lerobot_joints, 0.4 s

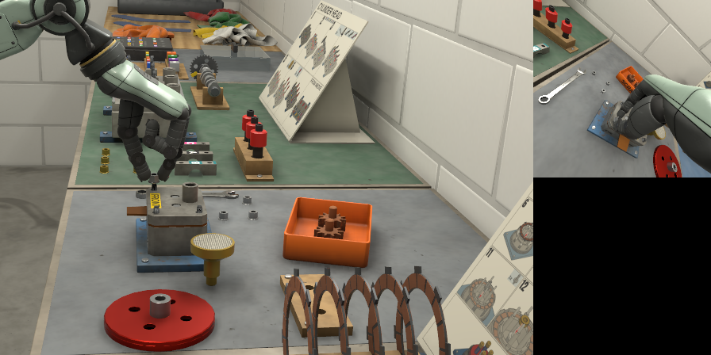R joints -28 -8 122 -1 -77 1, 450 218 102, 0 0 -100, 89 45 0, 1, tips 19 42 149, 21 69 150, 8 54 75, -14 52 67. Torso joints 771. Camera 911 -761 452, -27 91 -31, 95 30 5
{"j1.pos": -28.3, "j2.pos": -8.1, "j3.pos": 122.3, "j4.pos": -0.9, "j5.pos": -77.5, "j6.pos": 1.4, "grip.pos": 0, "thumb_x.pos": 19.4, "thumb_y.pos": 41.8, "thumb_z.pos": 148.6, "index_x.pos": 21.5, "index_y.pos": 69.1, "index_z.pos": 150.4, "middle_x.pos": 8.2, "middle_y.pos": 53.8, "middle_z.pos": 75.4, "ring_x.pos": -13.5, "ring_y.pos": 52.1, "ring_z.pos": 67.4, "t1.pos": 771.0}

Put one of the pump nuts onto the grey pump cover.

{"j1.pos": -28.3, "j2.pos": -8.4, "j3.pos": 121.6, "j4.pos": -0.9, "j5.pos": -76.4, "j6.pos": 1.4, "grip.pos": 0, "thumb_x.pos": 21.1, "thumb_y.pos": 50.6, "thumb_z.pos": 145.7, "index_x.pos": 22.3, "index_y.pos": 61.1, "index_z.pos": 147.4, "middle_x.pos": 8.2, "middle_y.pos": 53.8, "middle_z.pos": 75.2, "ring_x.pos": -13.5, "ring_y.pos": 52.2, "ring_z.pos": 67.4, "t1.pos": 771.0}
